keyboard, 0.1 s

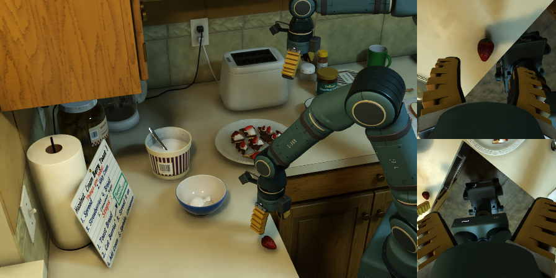R 230 677 1340, 0 100 0, 55 0 84, 87. L 125 945 1003, 0 100 0, 78 0 63, 61. Camera 1040, -2 56 83, 100 4 0

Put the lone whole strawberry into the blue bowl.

L> f12 x5
